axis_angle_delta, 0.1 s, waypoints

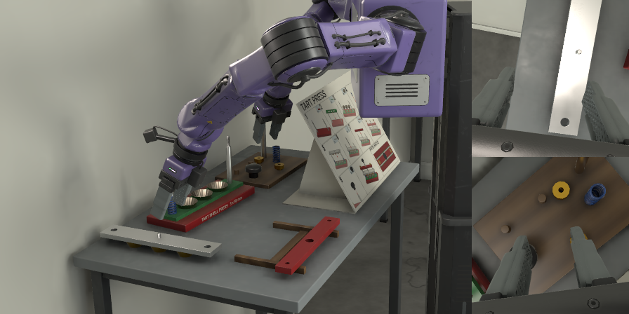R 350 -339 119, 23 -39 -89, -82 -57 3, 44. L 525 221 133, 39 -16 -91, -37 -93 0, 74. Base. Camera 234 1738 723, 9 -95 -30, -100 -8 -4

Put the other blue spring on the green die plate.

right position: -2.1 -8.1 -1.8; rotation: -0.02 -0.12 -0.99 14.8
left position: -0.1 -0.1 0.1; rotation: 0.59 -0.38 -0.71 0.5
base: 0.0 0.0 0.0
